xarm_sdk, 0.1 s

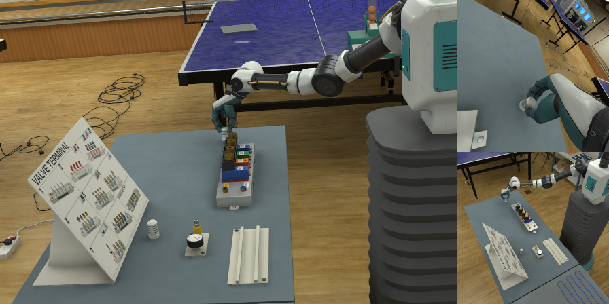R 564 -605 52, 1 0 -100, 87 -50 1, 17, tips 15 30 124, 24 63 126, 6 63 125, -10 40 61, -21 40 56. Base. Camera 370 1517 795, 8 -93 -36, -99 -6 -9
arm.set_servo_cartesian([563.9, -605.3, 52.0, 179.6, -0.2, 60.1])
arm.set_gripper_position(155)
arm.move_thumb(15.0, 30.4, 123.8)
arm.move_index(24.1, 63.0, 125.5)
arm.move_middle(6.3, 62.8, 125.1)
arm.move_ring(-9.7, 39.8, 61.5)
arm.move_little(-20.9, 39.6, 55.8)
base.move(0.0, 0.0, 0.0)

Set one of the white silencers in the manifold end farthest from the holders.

arm.set_servo_cartesian([563.1, -604.0, 90.7, 179.6, -0.3, 60.8])
arm.set_gripper_position(24)
arm.move_thumb(16.4, 45.3, 119.1)
arm.move_index(22.6, 54.5, 123.2)
arm.move_middle(5.8, 55.7, 122.2)
arm.move_ring(-9.7, 39.9, 59.4)
arm.move_little(-20.4, 40.2, 53.8)
base.move(-0.2, 0.0, 0.0)
